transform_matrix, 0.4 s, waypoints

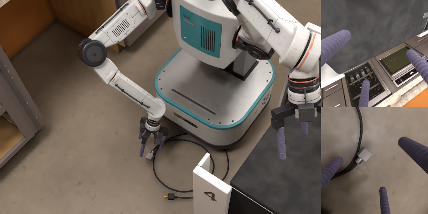R 440 -87 114, 39 -3 -92, 90 20 38, 116. L 534 585 987, 29 41 -87, -6 91 41, 116. Camera 1071 648 1879, -40 -39 -83, -61 79 -8
right matrix: -0.179 0.903 0.389 0.440 0.978 0.205 -0.025 -0.087 -0.103 0.377 -0.921 0.114; gripper: 0.116
left matrix: -0.954 -0.063 0.294 0.534 0.065 0.912 0.406 0.585 -0.294 0.406 -0.865 0.987; gripper: 0.116

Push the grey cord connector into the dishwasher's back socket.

right matrix: -0.162 0.904 0.396 0.444 0.982 0.189 -0.029 -0.084 -0.101 0.384 -0.918 0.081; gripper: 0.077
